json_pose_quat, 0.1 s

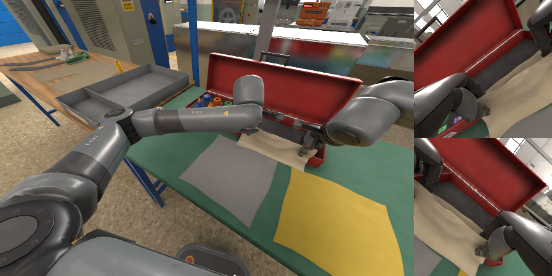R 501 -222 55, 0 1 -100, 96 -29 0, 5, tips 16 31 125, 24 52 125, 6 52 125, -13 42 60. L 557 -46 54, -1 0 -100, -96 27 1, 6, tips 16 -35 125, 24 -57 125, 6 -58 126, -13 -42 60. Base. Head 14 46. Camera 129 20 419, 68 17 -72, 25 -97 0
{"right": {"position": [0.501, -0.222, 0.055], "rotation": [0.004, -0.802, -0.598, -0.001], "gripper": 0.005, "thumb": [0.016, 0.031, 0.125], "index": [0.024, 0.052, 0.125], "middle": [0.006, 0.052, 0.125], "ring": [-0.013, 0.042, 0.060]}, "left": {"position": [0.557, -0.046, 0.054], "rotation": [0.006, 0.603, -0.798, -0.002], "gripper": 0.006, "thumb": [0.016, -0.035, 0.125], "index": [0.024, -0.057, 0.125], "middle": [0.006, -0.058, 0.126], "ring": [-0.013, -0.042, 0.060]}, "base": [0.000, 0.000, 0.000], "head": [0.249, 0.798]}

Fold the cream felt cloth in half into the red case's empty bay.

{"right": {"position": [0.500, -0.222, 0.060], "gripper": 0.000, "thumb": [0.017, 0.042, 0.123], "index": [0.023, 0.046, 0.123], "middle": [0.006, 0.050, 0.124]}, "left": {"position": [0.557, -0.047, 0.060], "gripper": 0.000, "thumb": [0.017, -0.046, 0.122], "index": [0.024, -0.053, 0.124], "middle": [0.006, -0.054, 0.124]}}
